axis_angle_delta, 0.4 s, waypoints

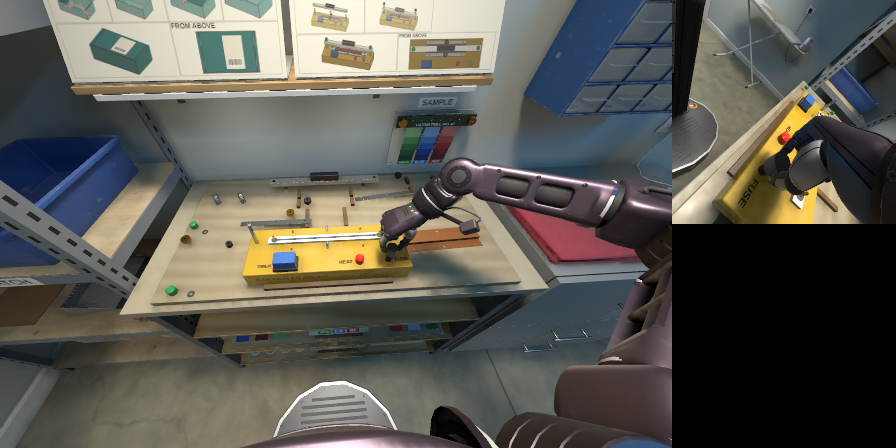R 413 -155 125, 0 -1 -100, -8 100 -1, 10, tips 13 23 104, 13 55 105, 5 37 53, -8 35 47, -18 35 43. Base. Camera 129 -8 542, 66 -4 -75, -7 -100 0

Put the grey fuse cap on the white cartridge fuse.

position: 0.0 0.0 -0.8; gripper: 0.0; thumb: 0.0 0.9 -0.2; index: 0.1 -0.9 -0.2; middle: 0.0 0.0 0.1; ring: 0.0 0.0 0.0; little: 0.0 0.0 0.0
base: 0.0 0.0 0.0
